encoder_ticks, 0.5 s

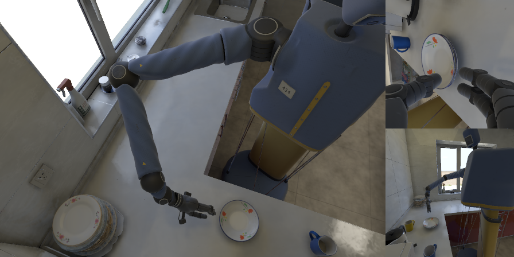R joints 81 39 -109 102 -45 28 -148, 614 -25 126, -39 60 -69, 37 -58 -72, 27, tips 0 -25 176, 15 24 178, -15 25 178. Torso joints 862. Base. Camera 808 95 1253, -36 -37 -86, -69 73 -2
2972,2496,812,3210,1539,2371,367,27,0,-25,176,15,24,178,-15,25,178,862,0,0,2048

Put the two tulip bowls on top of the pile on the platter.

2945,2482,809,3210,1556,2343,369,28,0,-26,176,15,25,178,-15,25,178,862,0,0,2048
